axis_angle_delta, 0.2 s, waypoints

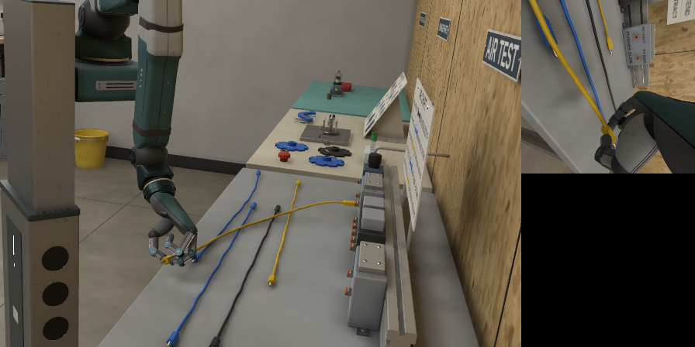R 13 -460 53, -52 -35 -78, 62 -78 -7, 0, tips 18 36 105, 19 59 107, 5 40 64. Base. Camera -502 -1451 582, 57 77 -28, 82 -57 9

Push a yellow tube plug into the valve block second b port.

position: 2.7 0.1 3.5; rotation: 0.32 0.42 0.85 8.6; thumb: 0.2 1.9 -1.2; index: 0.4 -1.9 -1.3; middle: 0.0 0.0 0.0
base: 0.0 0.0 0.0
